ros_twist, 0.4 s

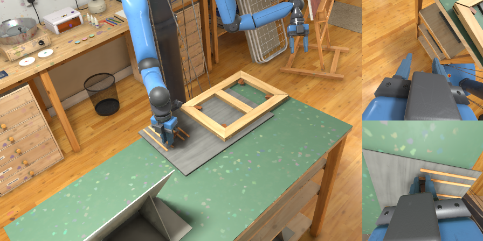R 470 -378 55, 0 0 -100, -91 -41 0, 17. L 418 455 95, 50 -36 -79, -59 -81 0, 55. Base. Camera 1387 -829 1028, -66 38 -65, 58 81 -11

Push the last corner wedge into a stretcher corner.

right_twist: {linear: {x: 0.026, y: 0.199, z: 0.004}, angular: {x: 0.02, y: -0.02, z: 2.00}}
right_gripper: {position: 0.009}
left_twist: {linear: {x: 0.000, y: 0.000, z: 0.000}, angular: {x: 0.00, y: 0.00, z: 0.00}}
left_gripper: {position: 0.055}
cmd_vel: {linear: {x: 0.000, y: 0.000}, angular: {z: 0.000}}
